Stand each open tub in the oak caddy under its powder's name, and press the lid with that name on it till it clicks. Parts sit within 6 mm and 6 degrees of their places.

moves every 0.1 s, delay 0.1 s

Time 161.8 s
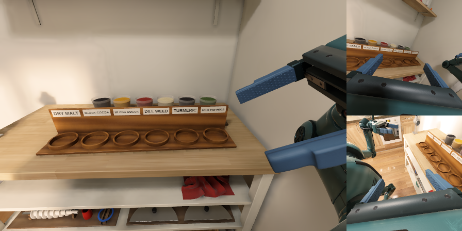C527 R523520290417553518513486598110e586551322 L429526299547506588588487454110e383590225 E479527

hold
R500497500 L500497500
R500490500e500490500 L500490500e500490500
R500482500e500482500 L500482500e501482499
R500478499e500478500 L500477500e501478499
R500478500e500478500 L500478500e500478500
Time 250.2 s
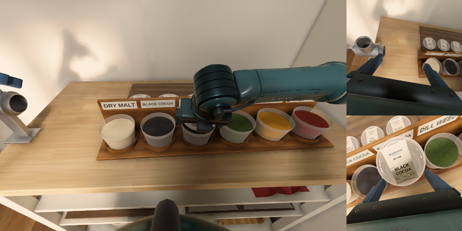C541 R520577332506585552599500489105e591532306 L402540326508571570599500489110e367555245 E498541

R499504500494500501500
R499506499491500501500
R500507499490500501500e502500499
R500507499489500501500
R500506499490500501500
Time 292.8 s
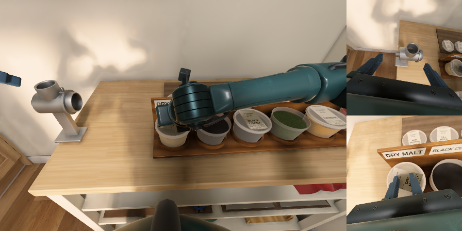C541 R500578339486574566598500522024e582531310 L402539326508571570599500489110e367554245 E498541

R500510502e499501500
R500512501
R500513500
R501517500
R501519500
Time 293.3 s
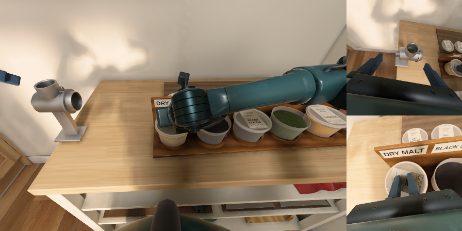C541 R500580341485573567598500522018e582532311 L402538326508571570599500489110e367553245 E498541

hold
hold
R501510500495500499540
R501501499495500499540
R502496493497500499540
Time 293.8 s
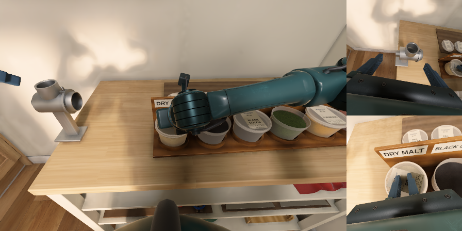C541 R500580341485572567598501522019e582532311 L402538326508571570599500489110e367553245 E498541

R504492487499501499540
R504492481500500500540
R505497479500500500540
R505500481499500500540
R504500483499500500540
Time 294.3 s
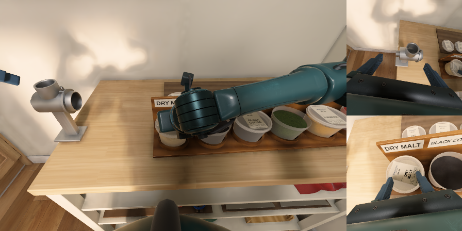C541 R502578333485574566598500522065e583530310 L402538326508571570599500489110e367553245 E498541

R502500489500500500536
hold
hold
hold
hold
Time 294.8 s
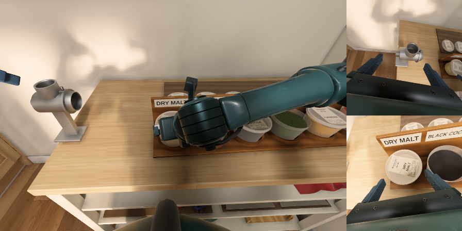C541 R503578328485574565598500522110e583530310 L402538326508571570599500489110e367553245 E498541

R500507501
R500514503e498505502
R499516506
R498513507
R499508505
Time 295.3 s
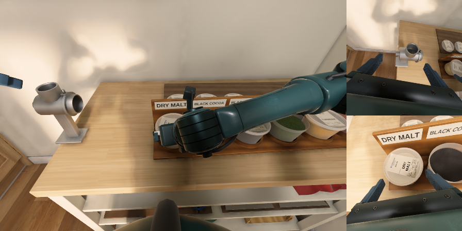C541 R502585330485574565598500522110e583535310 L402541326508571570599500489110e367557245 E498541

R500502502
hold
R500500500
R500500500500500500495
hold
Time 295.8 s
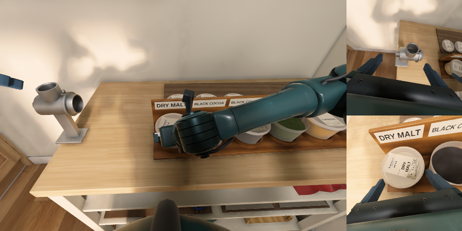C541 R502587331485574565598500522110e583536310 L402541326508571570599500489110e367556245 E498541

hold
R500500500
hold
hold
R500500500500500500490
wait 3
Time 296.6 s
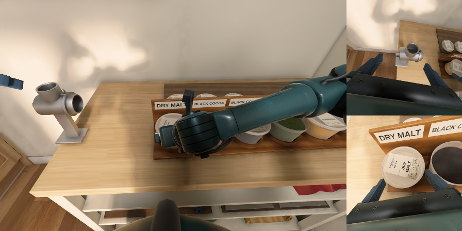C541 R502587331485574565598500522106e583536310 L402541326508571570599500489110e367556245 E498541

R500499500
R500498500
R500496500
R500494500
hold
R500497500
hold
